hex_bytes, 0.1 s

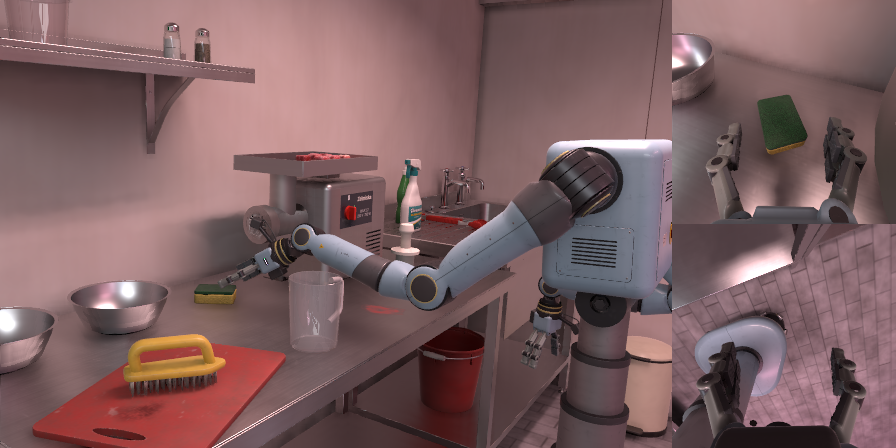R 602 656 1602, -1 100 7, 78 -3 62, 104. L -242 404 1432, -83 51 23, 27 1 96, 97. Camera 1311, 1 18 98, 100 -4 0

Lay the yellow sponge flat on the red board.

800800800800800800000800800800800800800125
